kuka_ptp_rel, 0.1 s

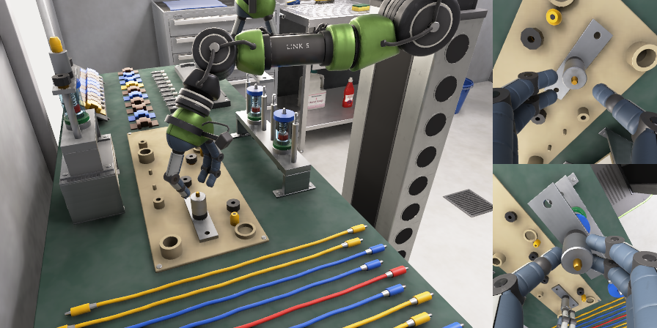R joints -52 -24 136 -40 -101 -110, 274 -90 236, 0 0 -100, -87 50 0, 21, tips 0 -19 145, 12 20 147, -12 19 146. L joints -15 -2 91 -31 -62 -127, 497 158 85, 0 0 -100, 87 49 0, 36, tips 0 27 145, 12 -26 147, -12 -26 146. Torso joints 813. Base. Camera 605 718 478, -30 -79 -53, -93 36 -2

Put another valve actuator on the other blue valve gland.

R: PTP_REL {A1 0.79, A2 0.12, A3 -0.47, A4 0.67, A5 0.44, A6 -0.37}
R: GRIP(6.7)
L: GRIP(35.8)
